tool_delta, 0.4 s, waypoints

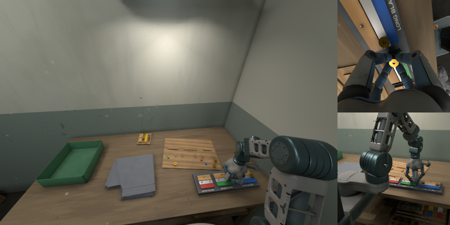R 386 715 390, 0 100 0, -87 0 -49, 20, tips 0 -19 158, 19 0 158, 0 21 158, -20 0 158. Base. Camera 772, 0 52 85, 100 0 0

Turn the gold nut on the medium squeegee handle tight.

R501500500500501606481t500521488i468500479m500468480r530500480 B500500500
